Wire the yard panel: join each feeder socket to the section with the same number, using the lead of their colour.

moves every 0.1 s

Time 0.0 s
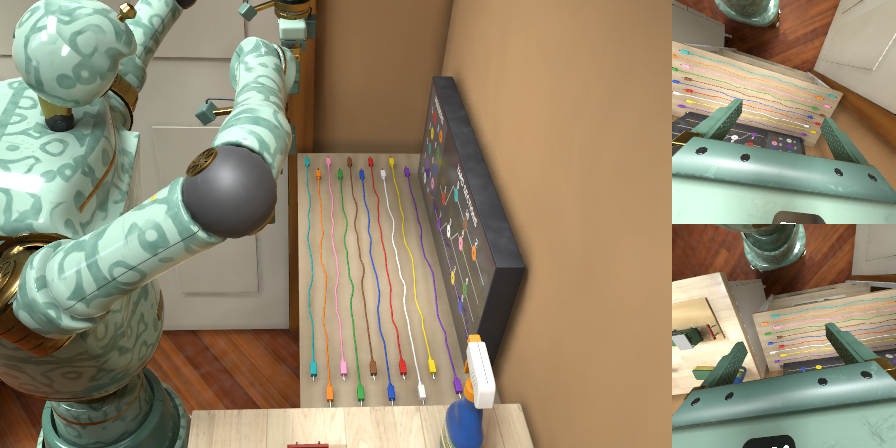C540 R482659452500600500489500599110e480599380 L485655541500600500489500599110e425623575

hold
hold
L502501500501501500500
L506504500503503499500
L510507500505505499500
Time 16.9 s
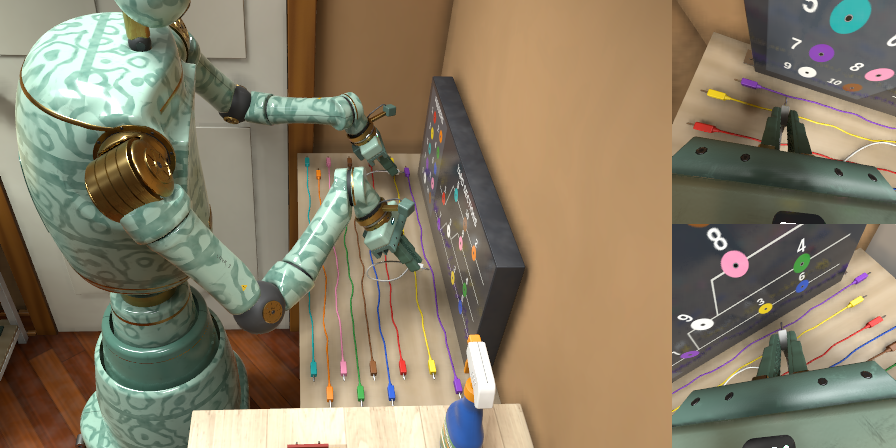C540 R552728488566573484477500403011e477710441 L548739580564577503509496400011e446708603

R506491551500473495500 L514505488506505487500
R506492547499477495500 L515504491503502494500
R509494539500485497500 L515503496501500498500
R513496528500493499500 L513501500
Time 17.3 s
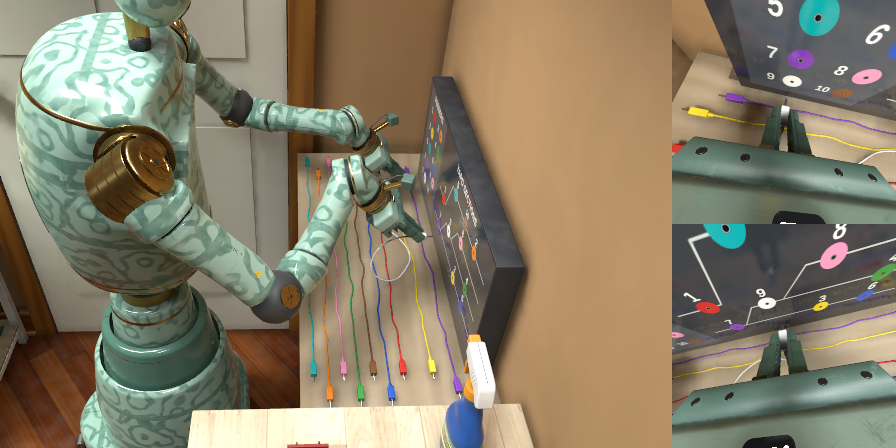C540 R556725506571570503504499400011e484705442 L554741577571571504506500400011e447709601

R516498516 L510500501
R515499506 L507500500
R510499501
hold
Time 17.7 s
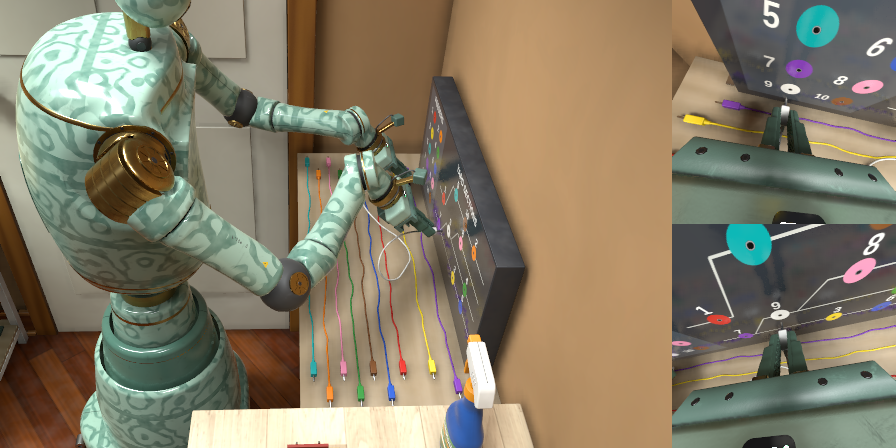C540 R561725509571570503505499400011e487701446 L557741577571571504506500400011e450708600

hold
hold
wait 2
R501500500 L502497499e502501496
R504500500 L505495498
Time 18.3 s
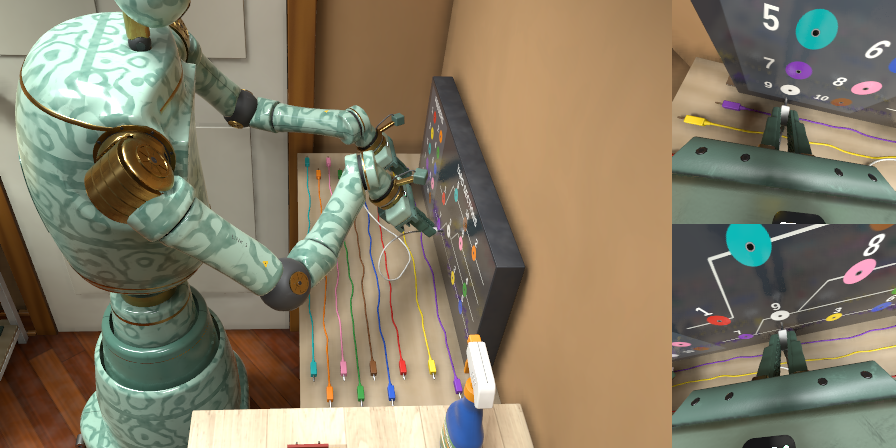C540 R561725509571570503505499400011e487701446 L557740577571570504506500400011e450708599

R505500500 L506496498
R505500500 L505499499
R505499500 L505500500
R505499500 L506499500
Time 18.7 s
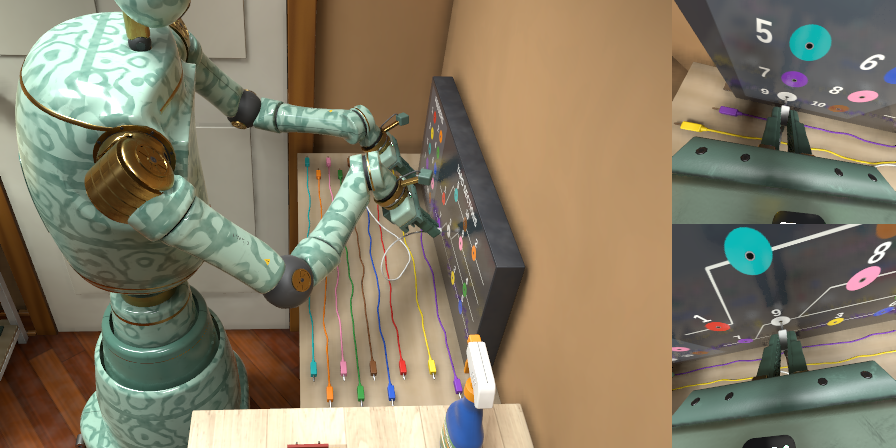C540 R564725509571570503505499400011e488700446 L560740576571570504506500400011e452708598

R506499501 L507499501
R507499501 L507499501
R506499500
hold
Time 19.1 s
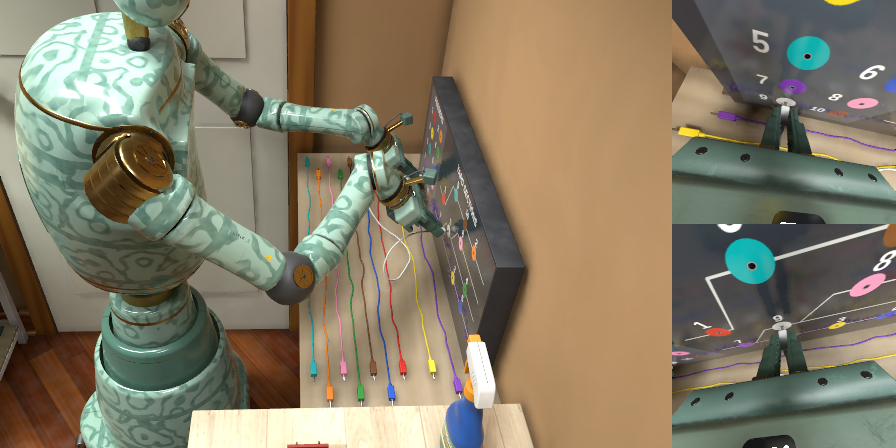C540 R566725509571570503505499400011e490699447 L562740576571571504506500400011e454707597

hold
hold
R506500500501500498500 L506500501500500499500
R510501500501500497500 L510501501500500497500
R513502500500500496500 L513502501
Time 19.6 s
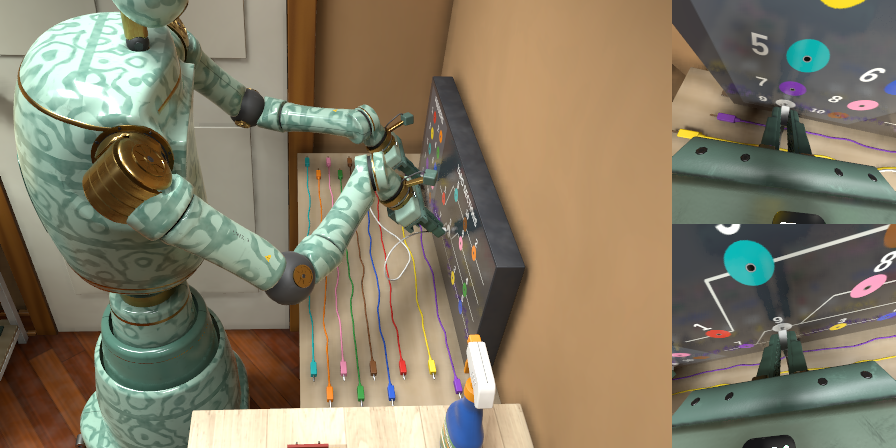C540 R566725509572569504505500400011e490698447 L563740576571570504506500400011e455706597

R515503501500500496500 L514503501500500496500
L511503501
hold
R508502500500500499500 L507502501500499500500
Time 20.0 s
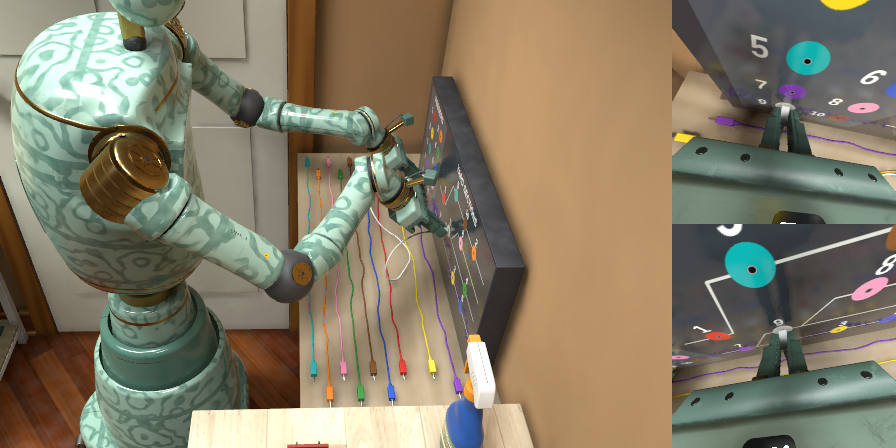C540 R567725509573568503505499400011e490698448 L564740577573569504505500400011e455706597

R505501500500500500500 L503501500500499501500
R502500500500500501500 L501500500499500501500
R500499499500500501500 L499499500499500501500
R500499499 L499499500
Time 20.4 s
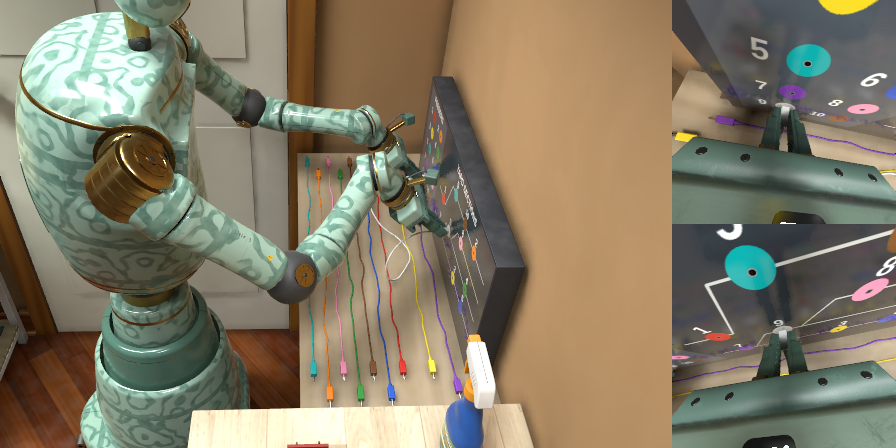C540 R567725509572570503505499400011e490698447 L564740577571570504506500400011e455706597

R500499499500500500500
hold
hold
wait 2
L497499500
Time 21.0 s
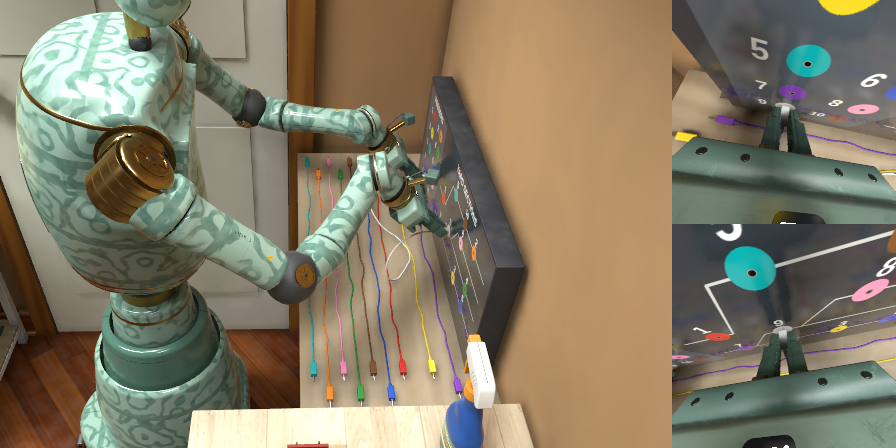C540 R567725509572570503505500400011e490698447 L564740577571570504506499400011e455706597

hold
hold
R502500499500500499500 L500499500
R505501500500500498500 L502500500500500499500
R509502500500500496500 L503500500
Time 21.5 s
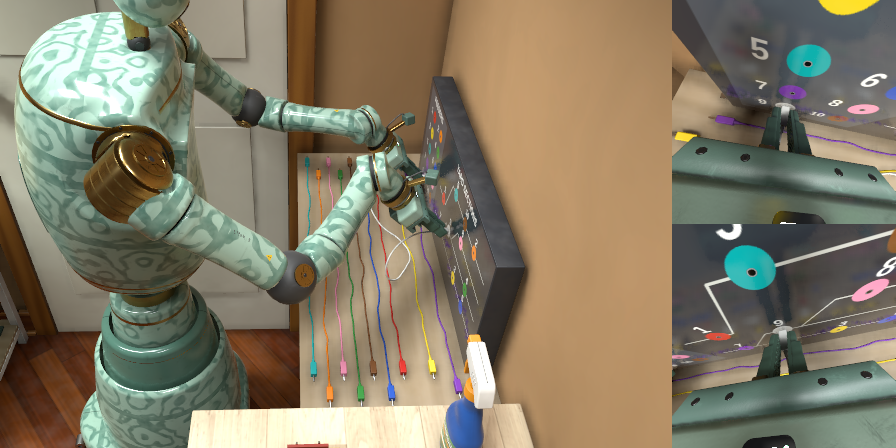C540 R567725509572569504506499400011e490698447 L564740577572570504506499400011e455706597

R513503500500501496500 L503500500501500499500
R513503500 L503500500
R512503500
R509502500501500499500 L502500500
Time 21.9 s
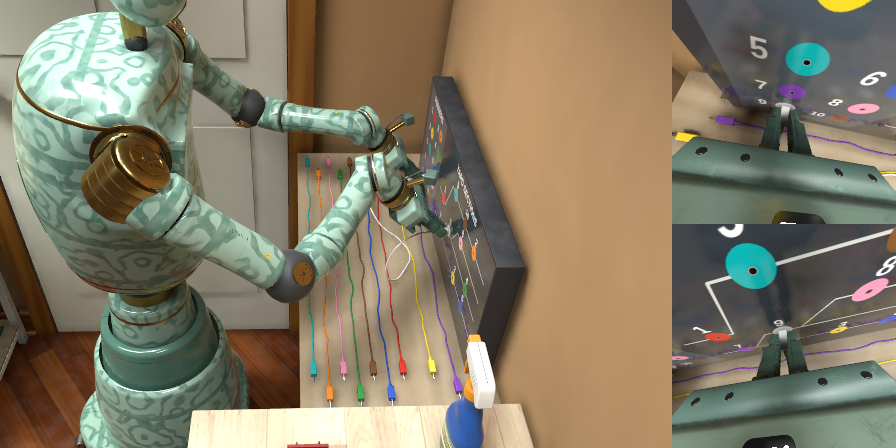C540 R567725509573568503505499400011e490698448 L564740576572569504506500400011e456706597

R504501499501500500500 L501500500499500500500
R502500499500500500500 L500499500
R500499500500500501500 L499499500500500500500
R500499500
